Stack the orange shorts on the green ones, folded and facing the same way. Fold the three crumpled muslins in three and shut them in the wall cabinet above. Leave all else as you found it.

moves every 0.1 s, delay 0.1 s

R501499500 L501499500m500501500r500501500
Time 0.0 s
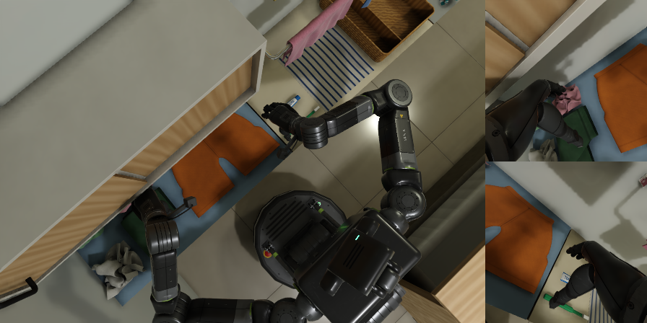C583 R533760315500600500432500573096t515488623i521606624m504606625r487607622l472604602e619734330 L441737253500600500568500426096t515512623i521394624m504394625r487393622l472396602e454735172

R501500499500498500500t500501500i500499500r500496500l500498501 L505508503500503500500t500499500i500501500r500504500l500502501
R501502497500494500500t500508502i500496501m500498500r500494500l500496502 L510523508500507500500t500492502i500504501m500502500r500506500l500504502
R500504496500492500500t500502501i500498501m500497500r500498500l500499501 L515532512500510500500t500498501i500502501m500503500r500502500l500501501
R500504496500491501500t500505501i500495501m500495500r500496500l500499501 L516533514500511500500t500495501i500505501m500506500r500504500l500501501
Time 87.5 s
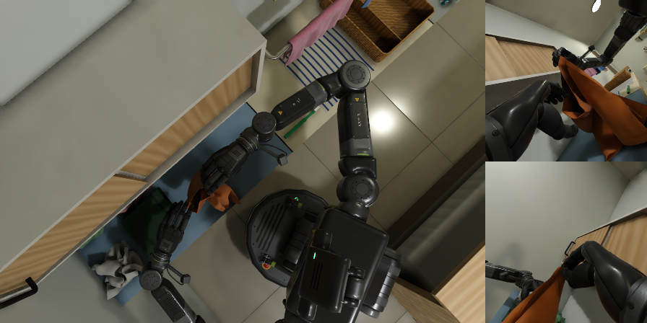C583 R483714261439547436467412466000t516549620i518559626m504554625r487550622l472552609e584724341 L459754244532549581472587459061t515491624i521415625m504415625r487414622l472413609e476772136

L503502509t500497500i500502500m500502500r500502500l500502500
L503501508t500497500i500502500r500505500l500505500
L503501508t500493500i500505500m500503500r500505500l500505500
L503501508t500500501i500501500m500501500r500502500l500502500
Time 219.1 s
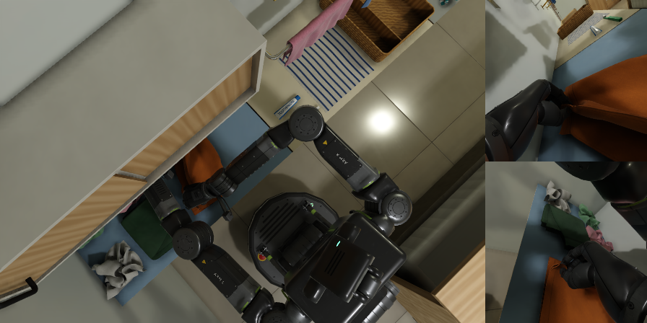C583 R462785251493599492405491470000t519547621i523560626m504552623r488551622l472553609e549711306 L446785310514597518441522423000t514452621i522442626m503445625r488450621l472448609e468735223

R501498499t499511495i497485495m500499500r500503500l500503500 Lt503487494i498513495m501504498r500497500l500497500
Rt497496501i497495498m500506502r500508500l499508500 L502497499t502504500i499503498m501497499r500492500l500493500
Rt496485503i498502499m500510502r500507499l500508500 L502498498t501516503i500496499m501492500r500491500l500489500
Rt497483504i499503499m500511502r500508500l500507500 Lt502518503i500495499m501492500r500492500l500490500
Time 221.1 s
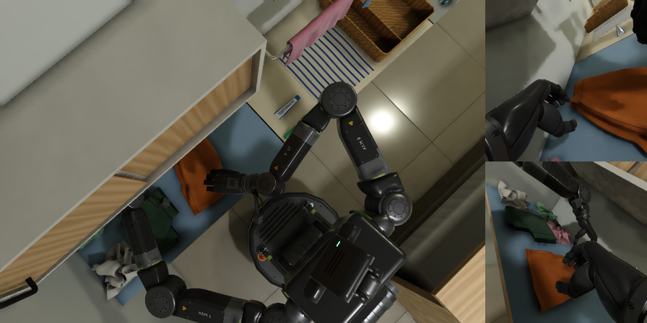C583 R483766264468595503406468509041t515519625i521575625m504575625r487575622l472578610e570710321 L436772290510595529468531411042t515481624i521425625m504425625r487424622l472422609e448738183

R522499512500508504500m500504500 L502495487500495500500
R510499505r500502500
hold
hold
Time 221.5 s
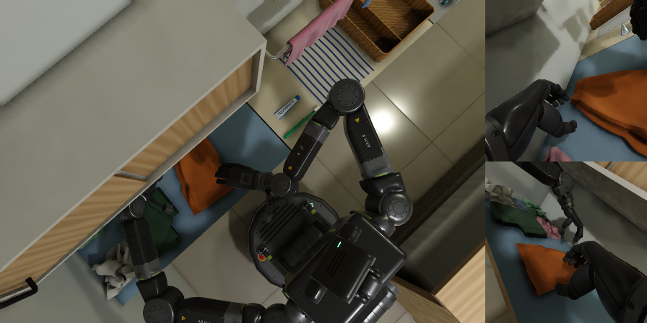C583 R492766269463593507410462520049t515514625i521579625m504579625r487580622l472581610e577714324 L436770285508595530474531409045t515483624i521423625m504423625r488423621l472421609e447737176

hold
hold
hold
L500498500
hold
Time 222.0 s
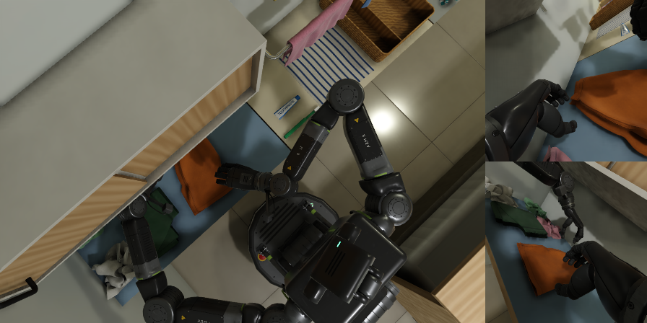C583 R492766269463593508409462520050t515514625i521579625m504579625r487580622l472581610e576713324 L436770285508595530474531409046t515483624i521423625m504423625r488423621l472421609e447737176

hold
L508498482498499500500
L515497463497499501500
L517497456497500501500
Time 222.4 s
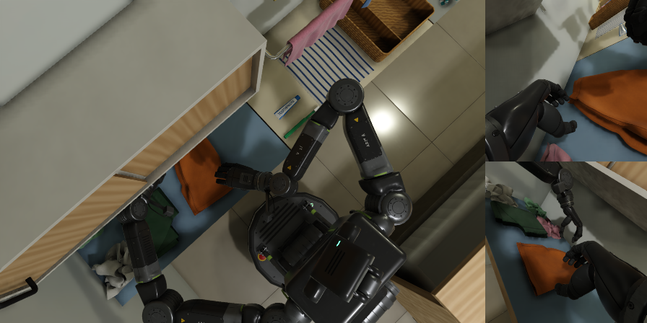C583 R492766269463593508409463520050t515514625i521579625m504579625r487580622l472581610e576713324 L438769280508596528475529408046t515483624i521423625m504423625r488422621l472421609e447736173

L517498460497501501500e501492462
R501500501 L518498465497500501500
L520499469496500500500
L523502471496500500500
